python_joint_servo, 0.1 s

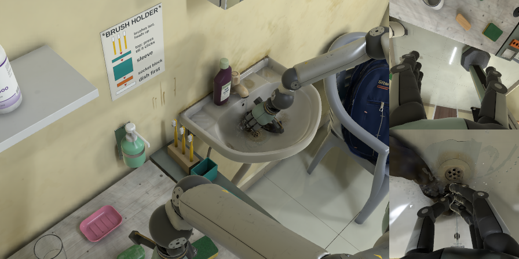R joints 72 48 -106 85 -42 -30 43, 629 -341 6, 43 -12 -89, 24 97 -1, 0, tips 0 -8 145, 23 1 145, 0 9 149, -23 -3 145. L joints -18 133 9 109 -62 33 -142, 460 446 339, 0 0 -100, 0 -100 0, 126, tips 0 76 145, 23 -74 147, 0 -74 147, -23 -74 147. Torso joints 860. Base. Camera 233 755 1259, 34 -57 -75, -85 -53 1
right.servo_j([1.265, 0.842, -1.843, 1.488, -0.726, -0.515, 0.757])
right.gripper.move(0.000)
right.move_thumb(0.000, -0.008, 0.145)
right.move_index(0.023, 0.001, 0.145)
right.move_middle(0.000, 0.009, 0.149)
right.move_ring(-0.023, -0.003, 0.145)
left.servo_j([-0.318, 2.315, 0.161, 1.902, -1.079, 0.577, -2.476])
left.gripper.move(0.126)
left.move_thumb(0.000, 0.076, 0.145)
left.move_index(0.023, -0.074, 0.147)
left.move_middle(0.000, -0.074, 0.147)
left.move_ring(-0.023, -0.074, 0.147)
torso.move(0.860)
base.move(0.000, 0.000, 0.000)

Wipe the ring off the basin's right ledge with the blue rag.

right.servo_j([1.260, 0.853, -1.846, 1.512, -0.673, -0.552, 0.741])
right.move_thumb(0.000, -0.001, 0.142)
right.move_middle(0.000, -0.001, 0.145)
